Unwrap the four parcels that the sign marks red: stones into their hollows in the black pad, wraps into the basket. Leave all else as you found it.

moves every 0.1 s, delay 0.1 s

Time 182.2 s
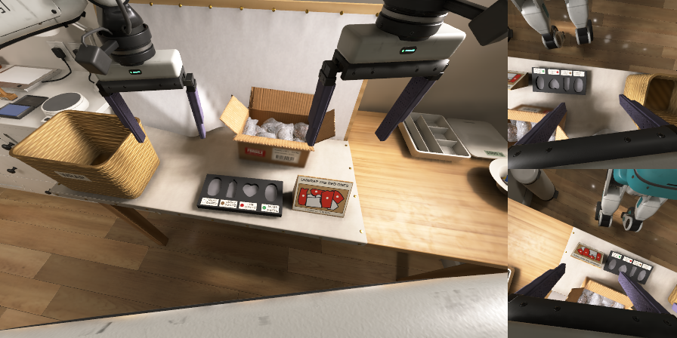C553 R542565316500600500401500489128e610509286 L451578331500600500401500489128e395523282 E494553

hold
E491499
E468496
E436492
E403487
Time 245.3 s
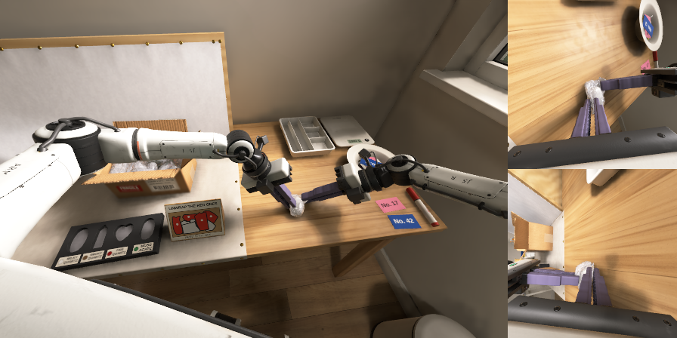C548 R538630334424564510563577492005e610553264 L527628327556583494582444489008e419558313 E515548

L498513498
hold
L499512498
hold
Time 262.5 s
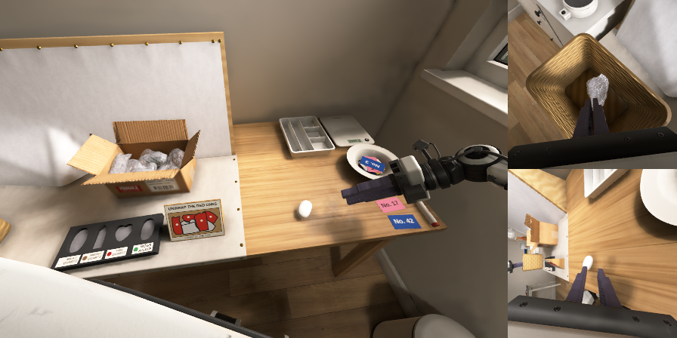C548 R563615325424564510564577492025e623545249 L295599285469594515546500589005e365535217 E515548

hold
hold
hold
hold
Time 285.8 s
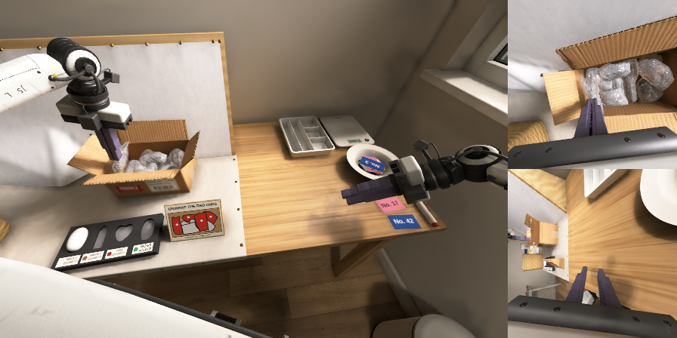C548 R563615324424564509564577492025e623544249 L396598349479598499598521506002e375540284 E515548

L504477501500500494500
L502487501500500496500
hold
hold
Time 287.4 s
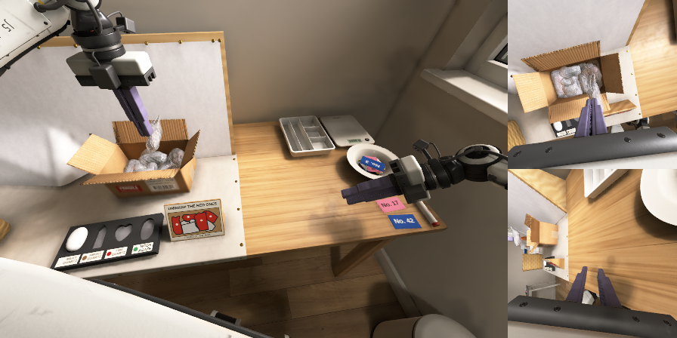C548 R563615324424564509564577492025e623544249 L434575345501600500600499502002e384533295 E515548

L549501494499501494500
L548500494500501495500
L549500493500502495500
L549501493500502495500
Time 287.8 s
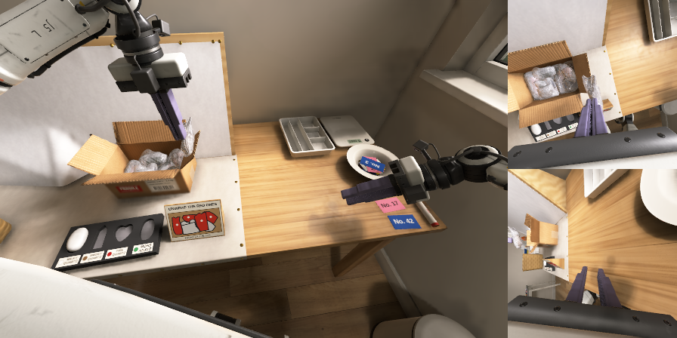C548 R563615324424564509564577492025e623544249 L455575342508600499600492500002e392533302 E515548

L549503493500501495500
L548507493500501494500
L547511493500502494500
L545516492500502493500
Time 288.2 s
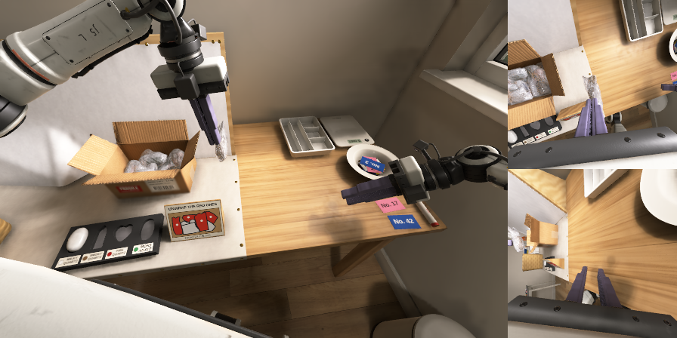C548 R563615324424564509564577492025e623544249 L477577339515599498599485498002e403534309 E515548

L543521492500502492500
L541525491500502492500
L539528491500502492500
L537530491500502491500
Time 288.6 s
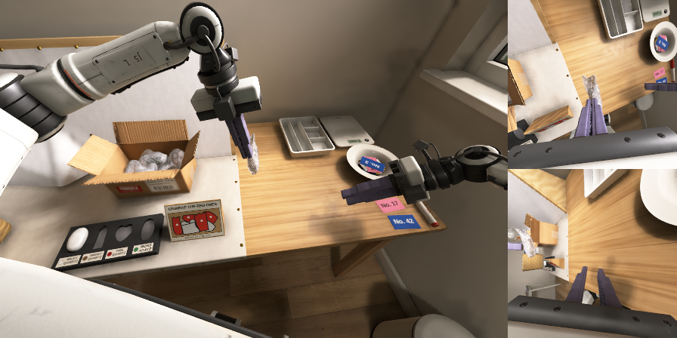C548 R563615324424564509564577492025e623544249 L497586336525597497597474495002e411540313 E515548

L536531492499503491500
L536532492500503492500
L536532491500502492500
L533532492500502492500
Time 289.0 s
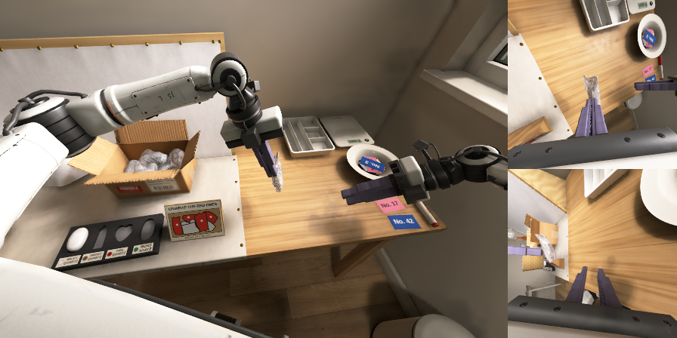C548 R563615324424564509564577492025e623544249 L513600332537593495593463491002e417549314 E515548

L529534493500502492500
L520534495
L510532498500500498500
L503528500
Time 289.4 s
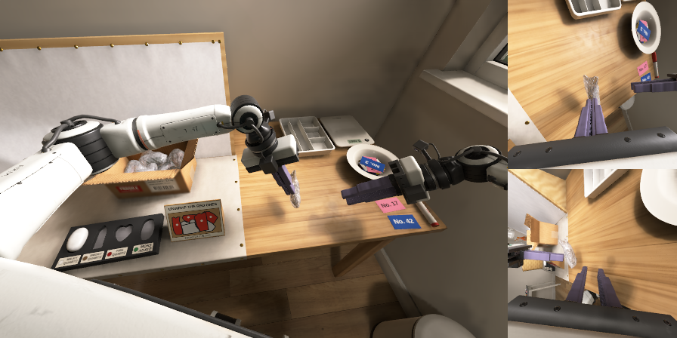C548 R563615324424564509564577492025e623544249 L525615329545589494588454489001e423559313 E515548

L500523500
L500516500
L500510500
L499506500
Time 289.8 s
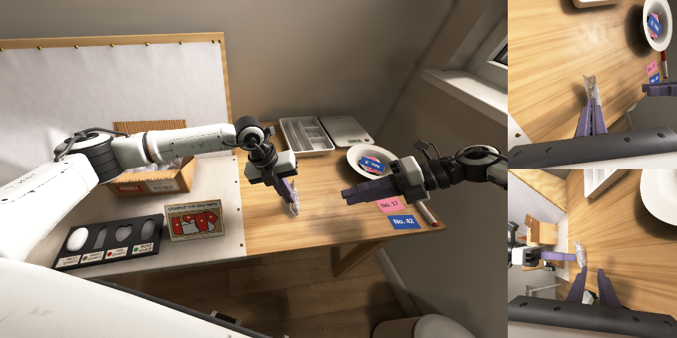C548 R563615324424564509564577492025e623544249 L526625329546589494588454489001e424564311 E515548

hold
L500500500
hold
hold
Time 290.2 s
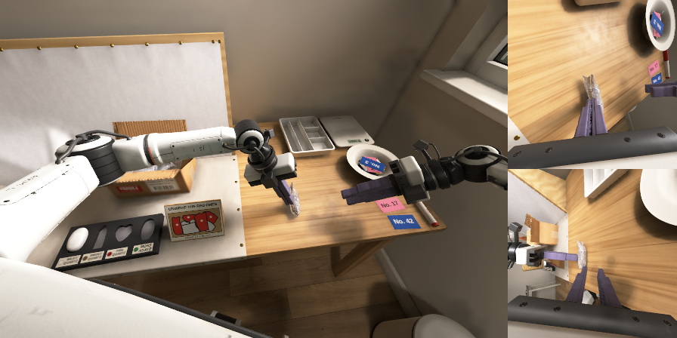C548 R563615324424564509564577492025e623544249 L526627329546589494588454489001e423565311 E515548

hold
R489504505
R478508510500500498500
R470511513499500497500
R467512515499500497500
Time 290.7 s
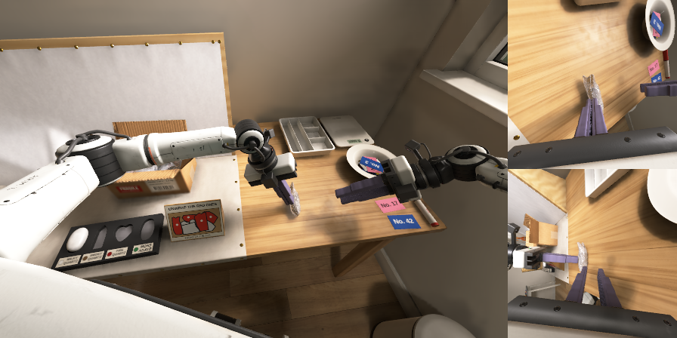C548 R558617327425565509565576492025e621545252 L526626329546589494588454489001e423565311 E515548

R465513516500500497500
R466513516500500497500
R472512512
R478512508500501499500
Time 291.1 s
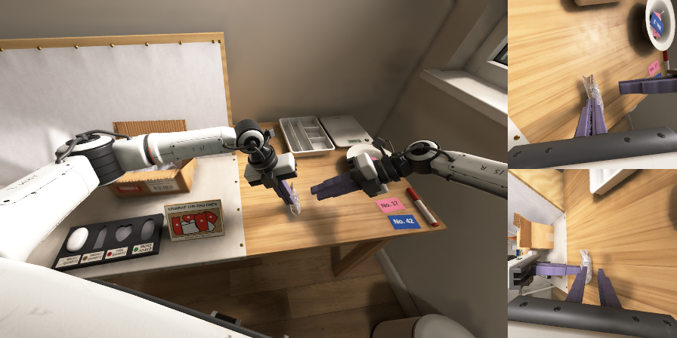C548 R543623333428568508568573492025e613547262 L526626329546589494588454489001e424565311 E515548

R485511505
R489510503
R491509501
R492507500500500500475
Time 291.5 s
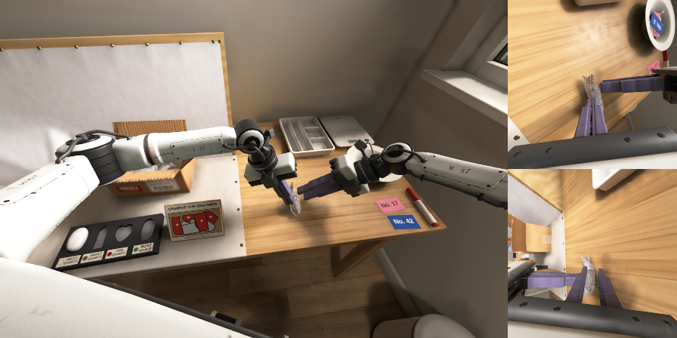C548 R535628336428569509569572491025e609550266 L526626329546589494588454489001e424565311 E515548

R496504500
R498503500
R499501500
hold
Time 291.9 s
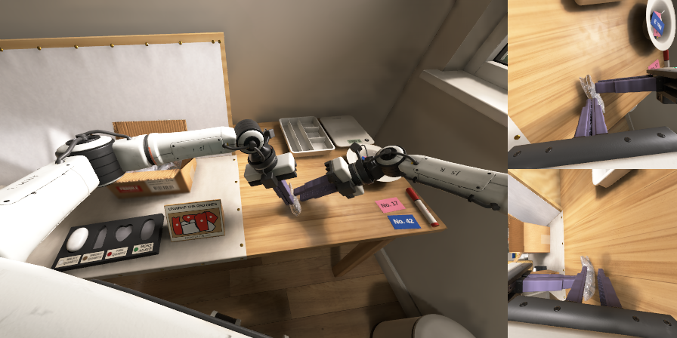C548 R533630336428569509568572491025e607551267 L526627329546589494588454489001e423565311 E515548

hold
hold
hold
hold
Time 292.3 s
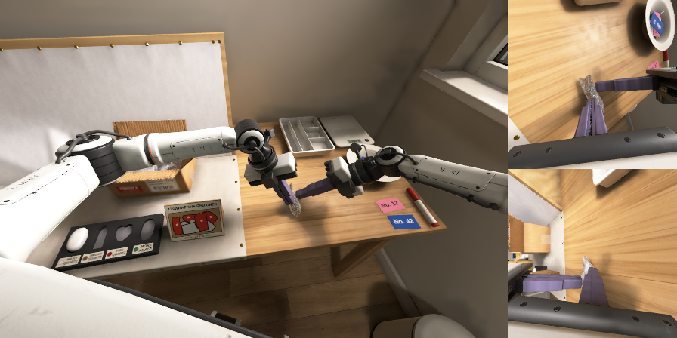C548 R533629336428569509568572491000e607551267 L526626329546589494588454489001e424565311 E515548

hold
R503496499500500499532
R505491499500499499500
R505489502500497497500
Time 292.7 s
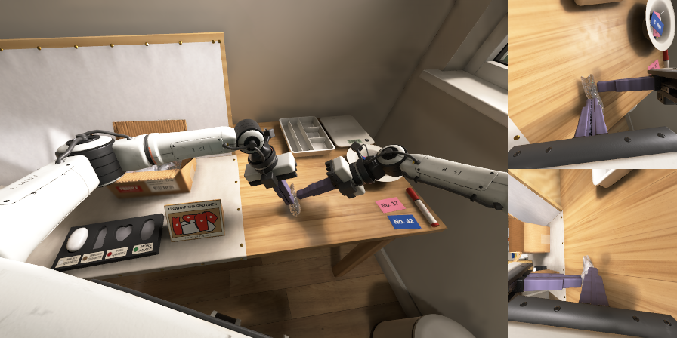C548 R534628336429570509569572491000e608550267 L526626329546589494588454489001e423565311 E515548

R502489505500494494500
R498490508500492490500
R496492509500492489500
R497493508500492490500
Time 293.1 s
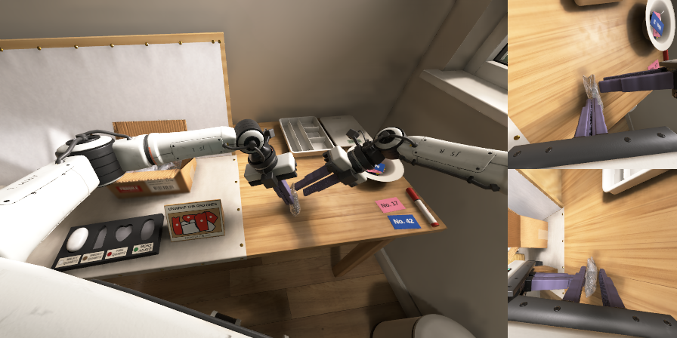C548 R534624338436577502577564498032e604545271 L526626329546589494588454489001e423565311 E515548

R498494506499493492500
R498497504500496495500
hold
hold
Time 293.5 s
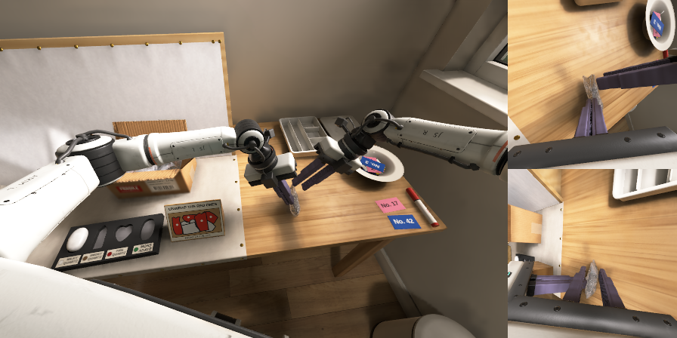C548 R533622340444583497583556504032e597541276 L526626329546589494588454489001e424565311 E515548

hold
R499503500502500505497
R498506500505500509497
R497508500505500508500
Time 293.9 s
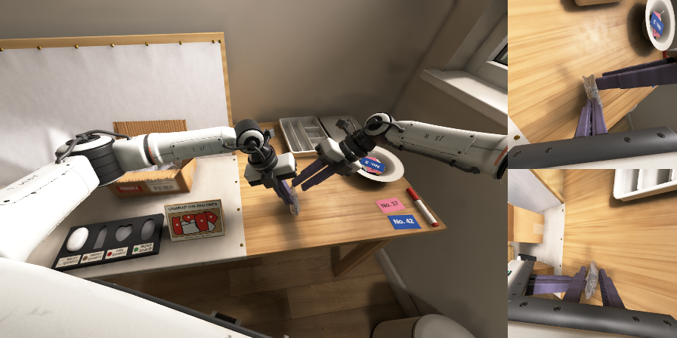C548 R533623340440580499580560506032e598542276 L526626329546589494588454489001e424565311 E515548

R496507501503500504500
R494507500501500502500
R494507500500500501471e495501504
R496504501e496499503
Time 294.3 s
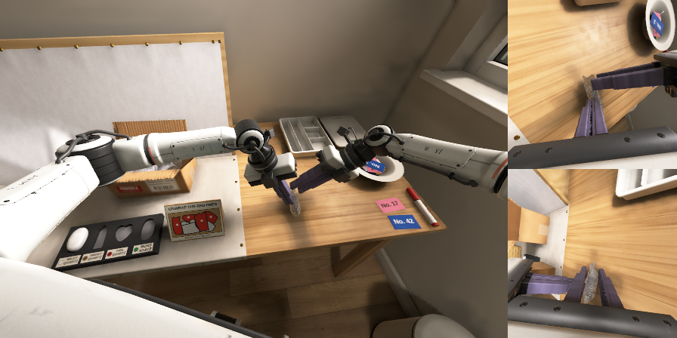C548 R531626340435576502576564508019e600547273 L526626329546589494588454489001e423565311 E515548

R499501501
hold
R500500500
hold
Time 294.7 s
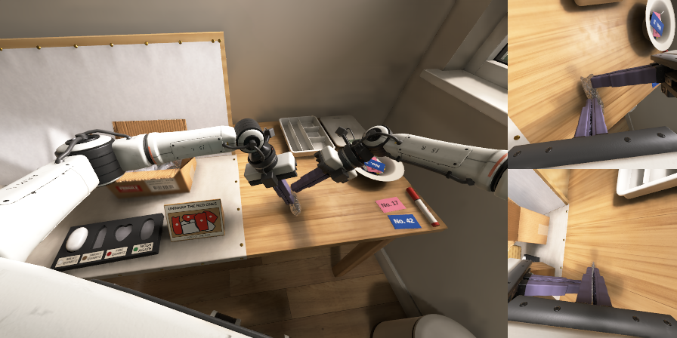C548 R530626340435576502576565508004e599546274 L526626329546589494588454489001e423564311 E515548

R500501500
hold
R500500500
R500499500
hold
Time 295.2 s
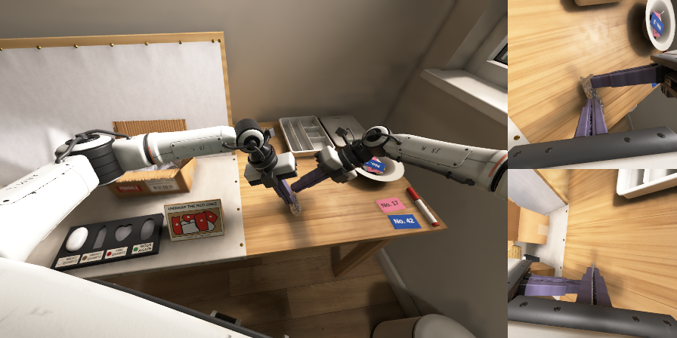C548 R530626340435576502576565508004e599546274 L526626329546589494588454489001e423564311 E515548

hold
R504502499 L497500500
R508503497 L493500500
R509504497 L492500500
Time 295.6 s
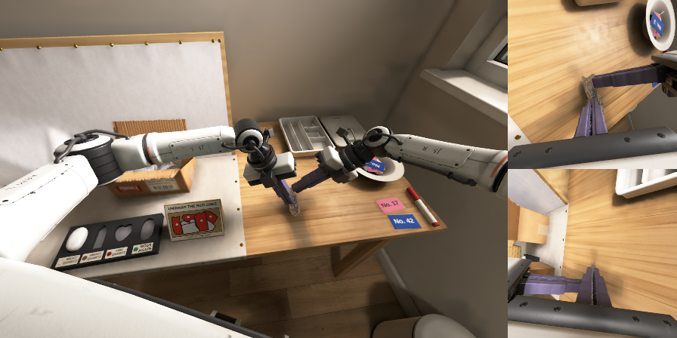C548 R531627340435576502576565508004e599546274 L525626329546589494588454489001e423564311 E515548

R509505497 L492500500
R511505498 L491500500500500500500
R512505498 L491501499
L493501499
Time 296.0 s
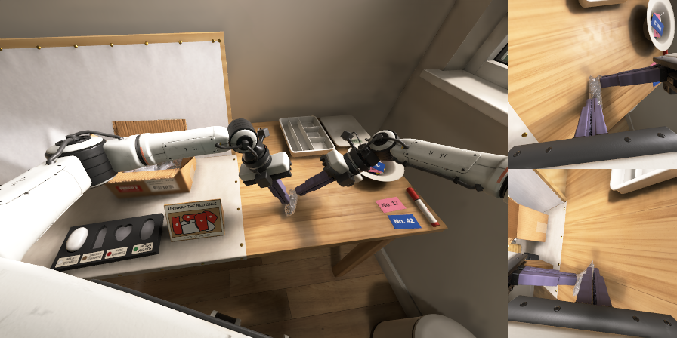C548 R534628338434575501575565508004e601547272 L523626329547588495587453489001e420564310 E515548

hold
R506502502
hold
hold
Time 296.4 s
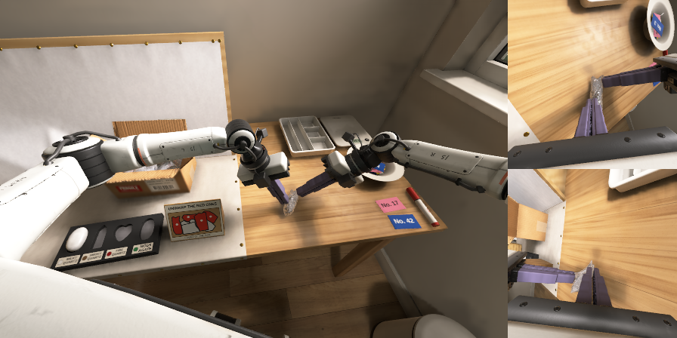C548 R535628338434575501575566508004e602548272 L522626329547588495587453489001e419565310 E515548

hold
R508502503 L494500499
R511503503 L492500499
R512503503501501498500 L491501499
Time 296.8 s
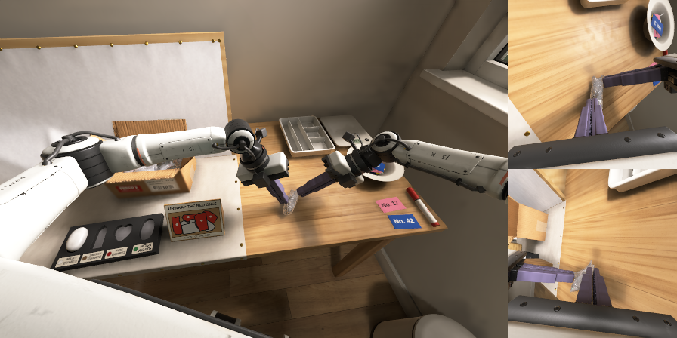C548 R535628338434575501575566508004e602548272 L522626329547588495587452489001e418564310 E515548

R514503504 L490501499
R516503504 L488501499
R516503505 L488501499
R515503505 L489501498
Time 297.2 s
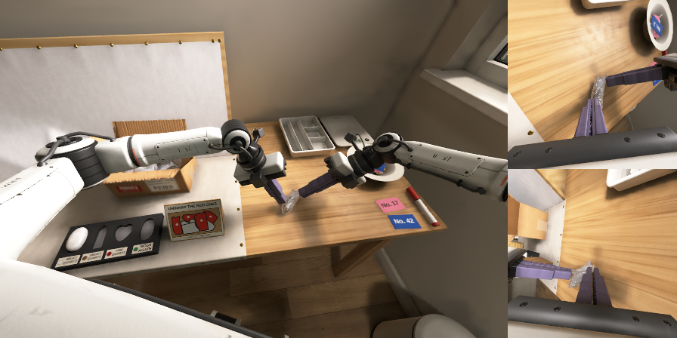C548 R537629337433574500574567509005e603549271 L520626329548587495587452488001e417564309 E515548

hold
hold
hold
hold
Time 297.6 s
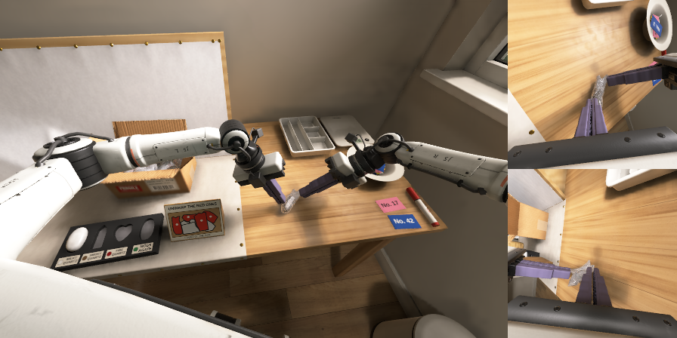C548 R537629337433574500574567509004e603549271 L520626329548587495587451488002e416565309 E515548

R516503507 L490501498
R518503507 L488501498
R520503508 L486501497
R519503508 L486502496
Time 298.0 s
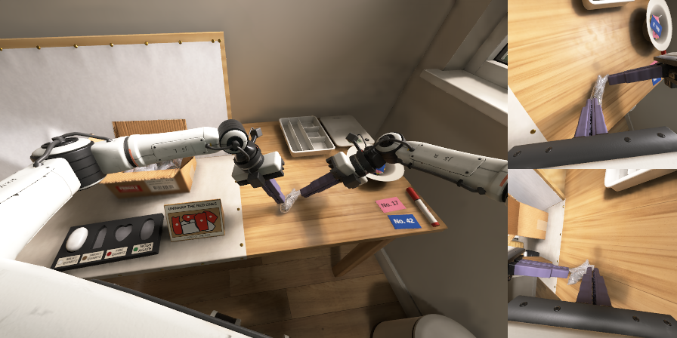C548 R538629337433574499574567509003e602549271 L519625329549587495586451488002e415564309 E515548

R518503508
hold
L489502497
R517503508
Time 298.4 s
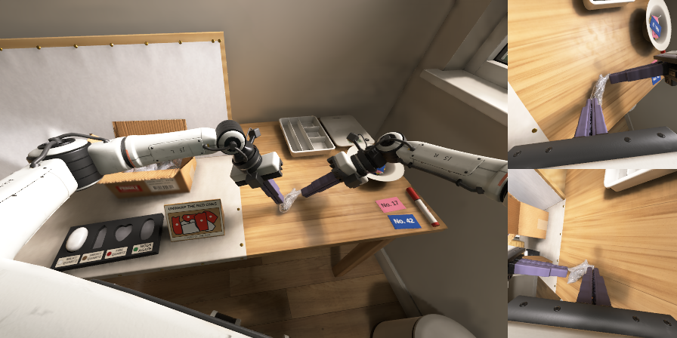C548 R538629337432574499573567510003e602550271 L518625329549587496586451488002e414564308 E515548

hold
R513502506 L493503497
R509502505502504495513 L497504497
R505501503502503496500 L500503497
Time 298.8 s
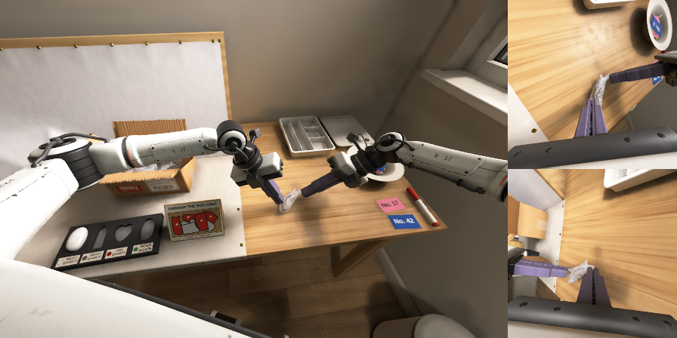C548 R538629337433574499574567509003e602550271 L519626329549587495586451488002e414565308 E515548

R502501502 L502503498
R502501502
R503499502
R504493500500501499500
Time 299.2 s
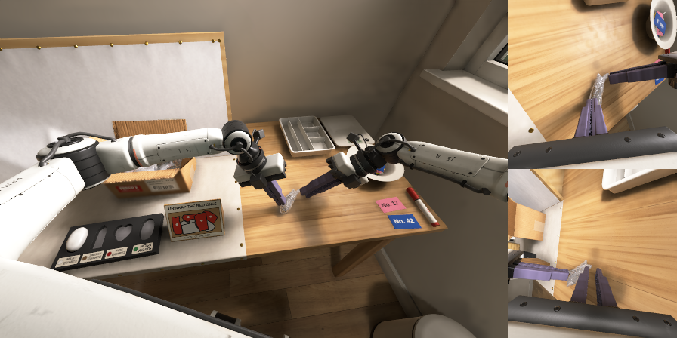C548 R539629338435576502576565509016e603548271 L520626328546588494588453489001e417565309 E515548

R507488499499502499518
R502487495497506499500
R494488490496509498500
R487492485496509498500 L501500500
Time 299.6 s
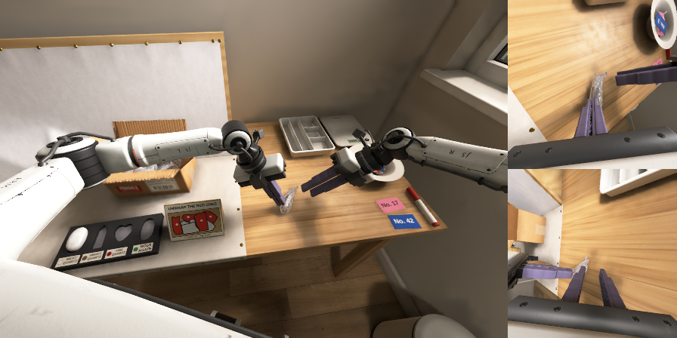C548 R540624336436577504577564502034e606544269 L519626328546589494588453489001e417564309 E515548

R484496482497507499500
R485499483498505500500
R488499486498504500500
R493500492
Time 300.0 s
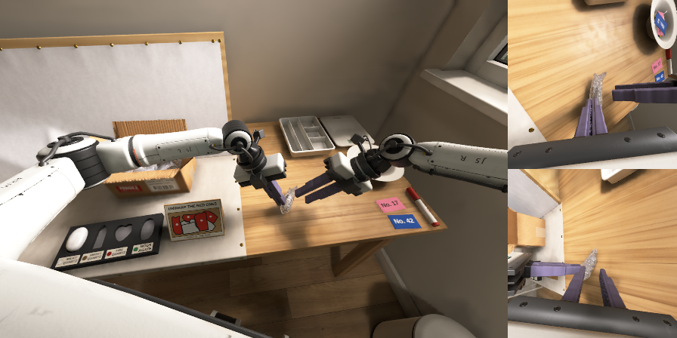C548 R533623329438578507578562492034e610538266 L520626328546589494588453489001e417565309 E515548

hold
hold
R499503503500505499497
R497506506500510498500
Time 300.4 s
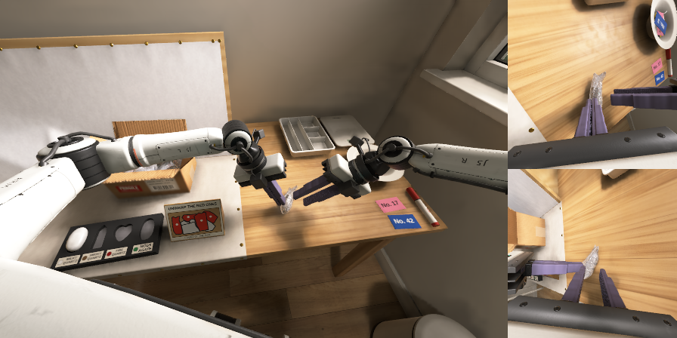C548 R532623328439579508578562489034e610537266 L520626328546589494588453489001e417565309 E515548

R496508508500513498500
R496509508499514498500
R495510507499512499500
R495509506500508499500
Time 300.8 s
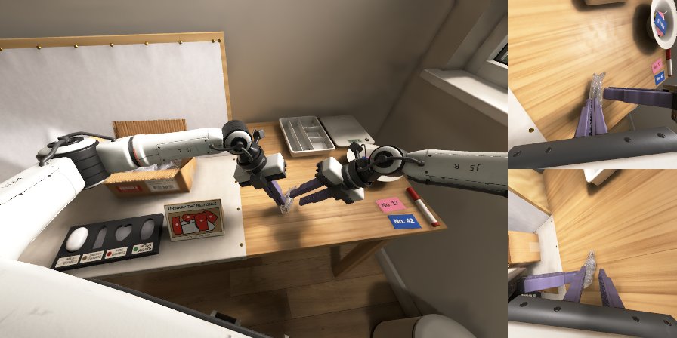C548 R530626331444580519576559474031e609534267 L520626328546589494588453489001e417565309 E515548

R495508504500504499500
R496507503
hold
R500503500500500500500
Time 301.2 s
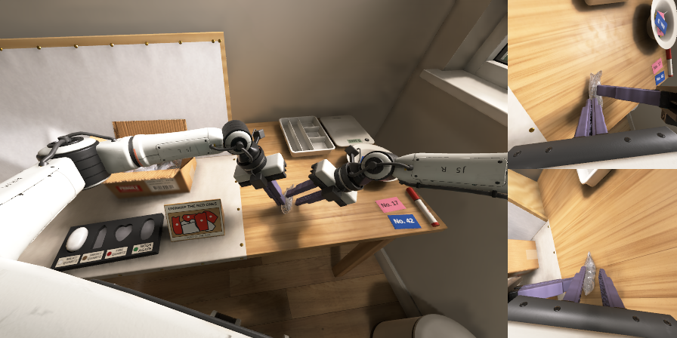C548 R528629333445581522575559470031e606533270 L520627328546589494588454489001e417565310 E515548

R500503499500500500469
hold
hold
hold
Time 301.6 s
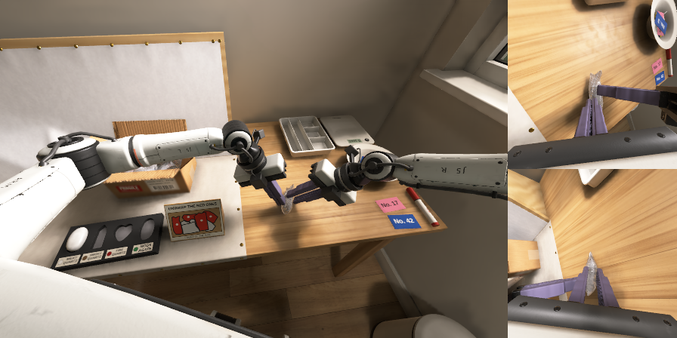C548 R528628334444580523574560470011e606533270 L520626328546589494588454489001e417565310 E515548

hold
hold
hold
hold
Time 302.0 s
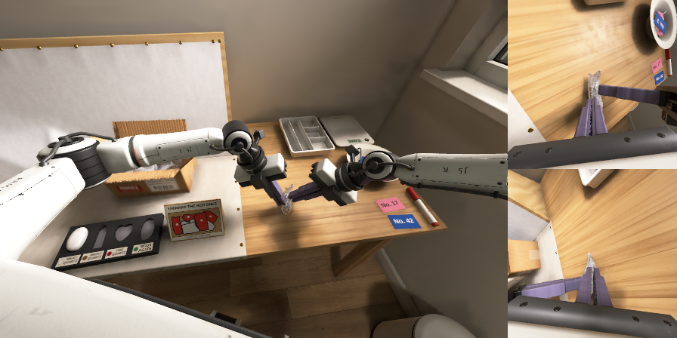C548 R528628334444580523574560470005e606533270 L520626328546588494588453489002e417565310 E515548

hold
R502508498
hold
hold
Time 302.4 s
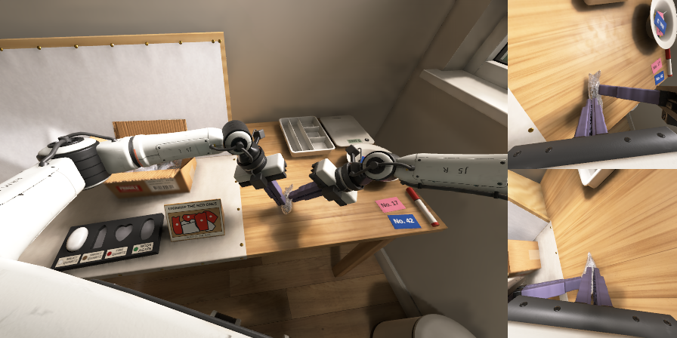C548 R528628334444580523574560470005e606533270 L520626328546588494588453489002e417565310 E515548

hold
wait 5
R506507497 L496501501
R510507496 L494502502
R513506497 L492502502
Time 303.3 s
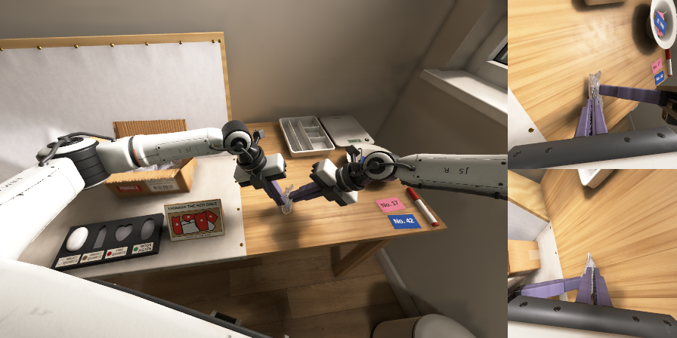C548 R529628333444580523574560470005e607534269 L520626329547588494588453489002e417565309 E515548

R515505497e503496497 L491503503
R516503497e504495496 L490503503
R515502497 L490503503
R513502498
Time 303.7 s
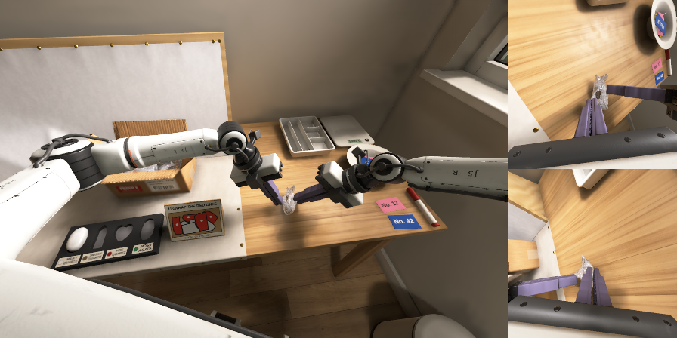C548 R532629332444580522574561470005e609534267 L518627329548588494587452489002e415565308 E515548

hold
L493501502
hold
hold
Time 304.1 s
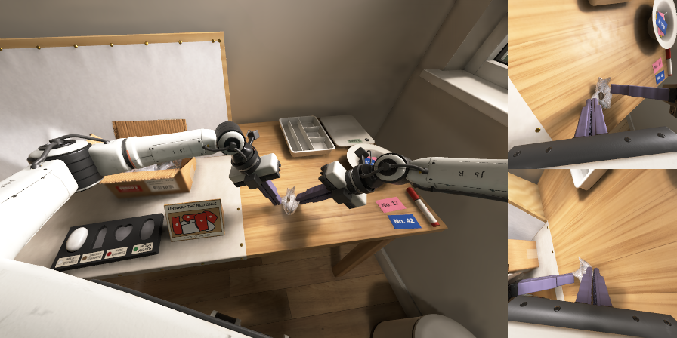C548 R534629332444580522574561470005e610534266 L517627329548588494587452489002e414565308 E515548

R510503499 L493502502
R512504498 L491502503
R513504498 L489503503
R515503498 L488503503
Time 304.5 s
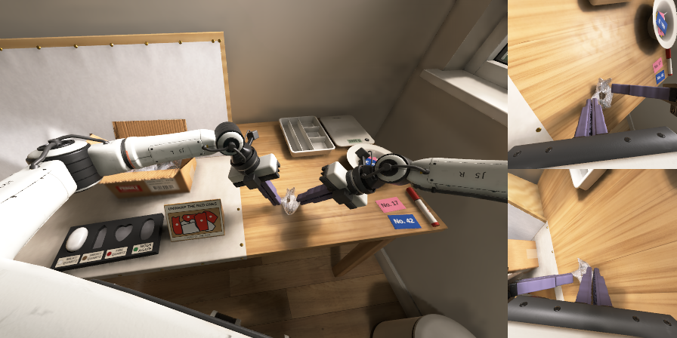C548 R534629331443579522574561470005e610534266 L516628329548587494587452488002e413565308 E515548

R516504498 L488503504
R516504498 L488503505
hold
L489503504
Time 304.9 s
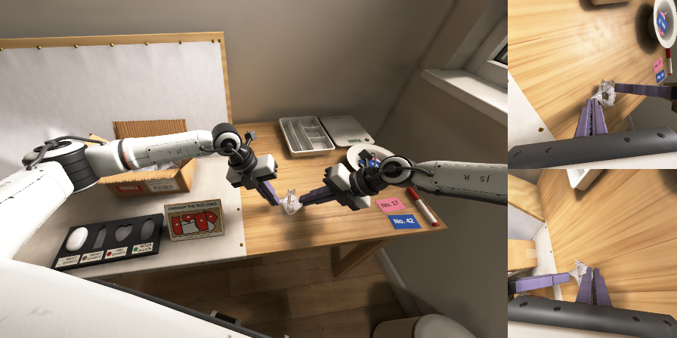C548 R536630331443579522573561470005e612535264 L515628329549587493586451488002e412565307 E515548

L489502504
hold
R513502499
R516503499
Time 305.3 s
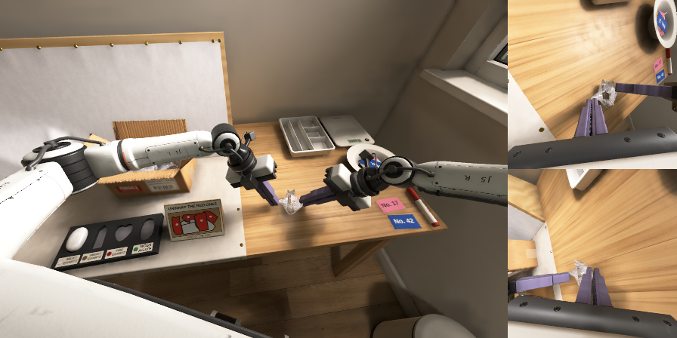C548 R536630331443579522573561470005e612535264 L515628329549587493586451488002e412565307 E515548

R520503498 L490503504
R522504498 L489504505
R524505498
R525505498 L486504505
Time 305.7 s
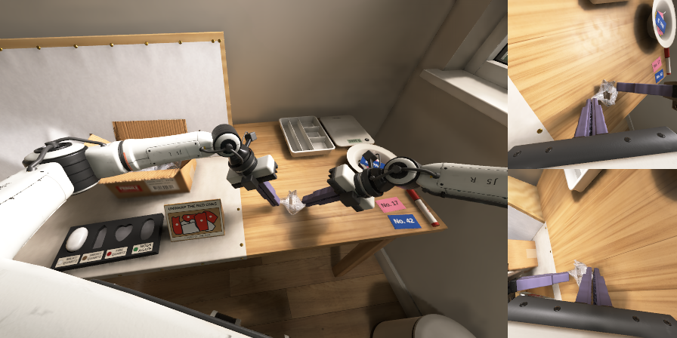C548 R539630330442578523573562470005e613536263 L516628329550586493586450488002e412566307 E515548

R526505498
R507499499
hold
R500500500 L501501500
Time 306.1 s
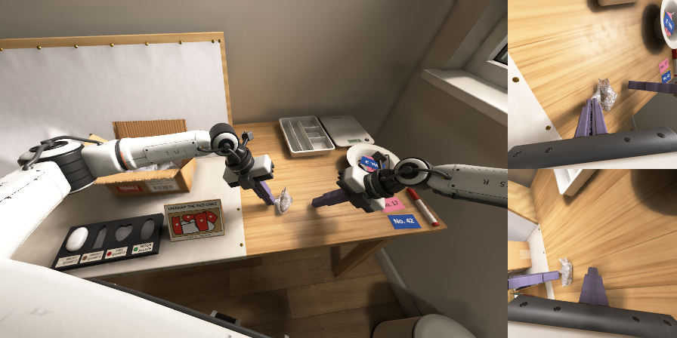C548 R546631330445580522575559470000e615536260 L512629330546589494588454489002e411565307 E515548

hold
L500500500
R499500500500500500530
R495496500500498499500
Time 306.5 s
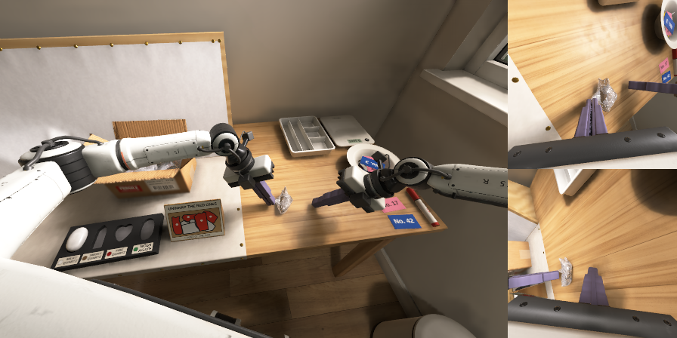C548 R546631330445581522575559470000e615536260 L512630330546589494588454489002e411565307 E515548

R489491501500495498500
R483488502499492498500
R480486502499492498500
R477490501499494498500
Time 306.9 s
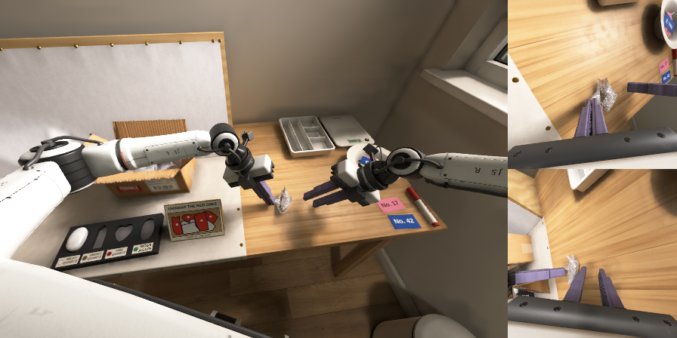C548 R540627330445582517579557476030e613534263 L512629330546589494588453489002e411565307 E515548

R474495501
R475500502
R478503502
R485507502
